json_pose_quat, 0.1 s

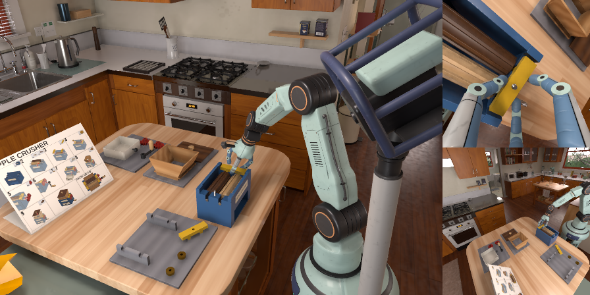R 351 -368 1059, 36 -14 -92, -15 -98 9, 46, tips 0 -26 151, 28 18 149, -30 17 147. Base. Camera 194 823 1845, 15 -85 -50, -99 -17 -1
{"arm": {"position": [0.351, -0.368, 1.059], "rotation": [0.060, 0.978, -0.067, 0.189], "gripper": 0.046, "thumb": [0.000, -0.026, 0.151], "index": [0.028, 0.018, 0.149], "middle": [-0.030, 0.017, 0.147]}, "base": [0.000, 0.000, 0.000]}

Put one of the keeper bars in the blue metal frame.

{"arm": {"position": [0.351, -0.367, 1.062], "gripper": 0.058, "thumb": [0.000, -0.041, 0.144], "index": [0.034, 0.019, 0.146], "middle": [-0.034, 0.019, 0.146]}}
